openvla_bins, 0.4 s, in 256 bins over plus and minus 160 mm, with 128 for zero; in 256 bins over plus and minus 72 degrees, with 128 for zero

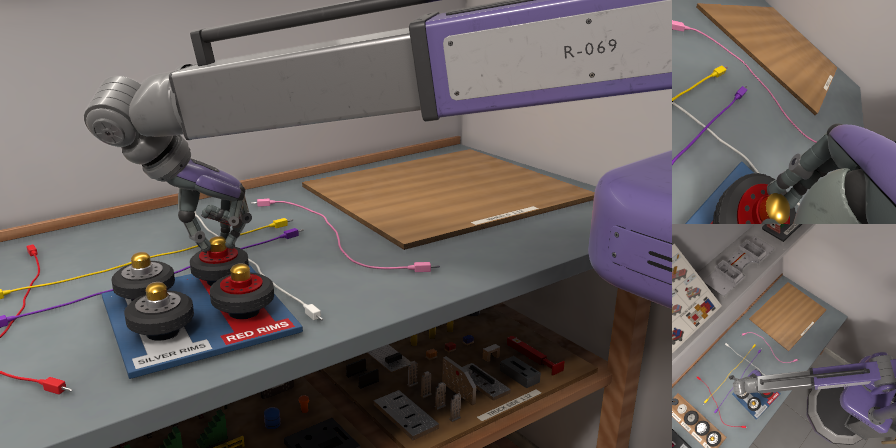R -167 22 954, 3 93 37, 85 -22 47, 17, tips 15 30 122, 24 63 123, 6 63 122, -8 29 64, -17 31 57. Base. Camera 447, -3 -93 -37

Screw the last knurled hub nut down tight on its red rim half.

128 128 128 128 136 131 59 128 124 129 128 131 129 128 131 129 128 128 128 128 128 128 128 128 128
